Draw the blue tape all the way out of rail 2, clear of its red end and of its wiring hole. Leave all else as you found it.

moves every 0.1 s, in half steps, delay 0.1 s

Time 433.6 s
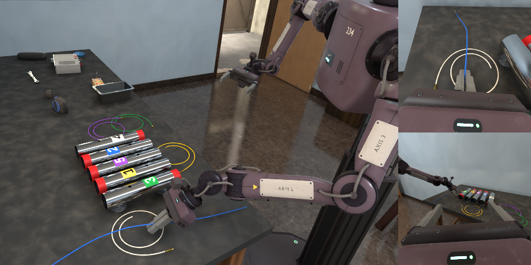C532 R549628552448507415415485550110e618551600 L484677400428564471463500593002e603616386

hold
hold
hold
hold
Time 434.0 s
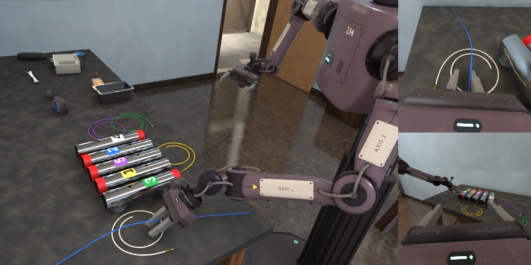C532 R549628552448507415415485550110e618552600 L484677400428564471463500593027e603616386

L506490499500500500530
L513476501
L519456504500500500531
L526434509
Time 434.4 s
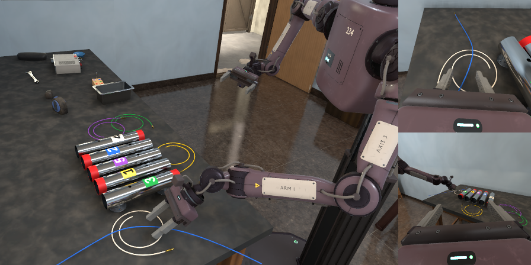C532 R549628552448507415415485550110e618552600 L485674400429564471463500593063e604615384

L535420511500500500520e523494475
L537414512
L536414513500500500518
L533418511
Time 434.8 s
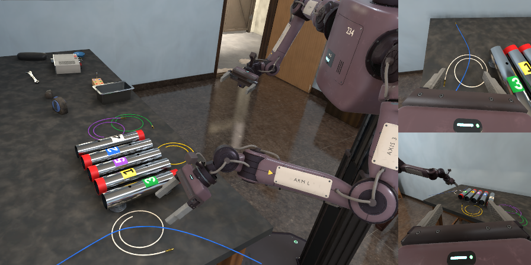C532 R549628552448507415415485550110e618552600 L494654404428564472463500593103e610613376

L528434508500498500507
L519450504
L511470502500500500500
L506488501
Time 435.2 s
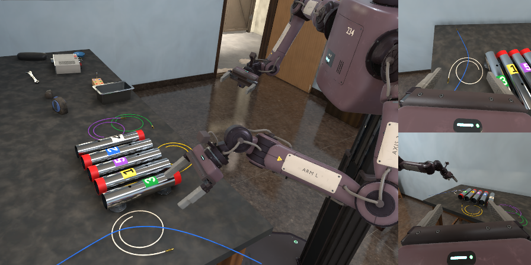C532 R549628552448507415415485550110e618552600 L498642406429564471463500593110e609610371

L504498499
L502498498
hold
hold
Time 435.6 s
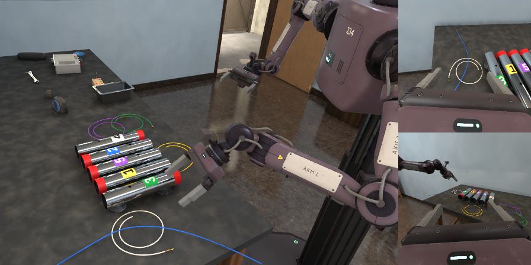C532 R549628552448507415415485550110e618552600 L498642406429564471463500593110e609609371

hold
hold
hold
hold
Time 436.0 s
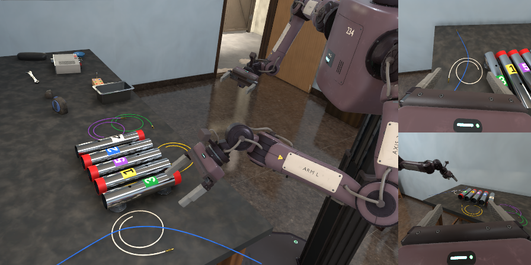C532 R549628552448507415415485550110e618552600 L498642406429564471463500593110e609609371

hold
hold
hold
hold
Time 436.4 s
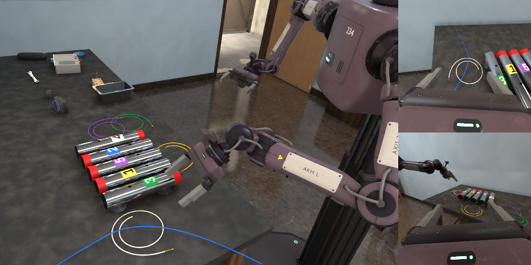C532 R549628552448507415415485550110e618552600 L498642406429564471463500593110e609609371

done
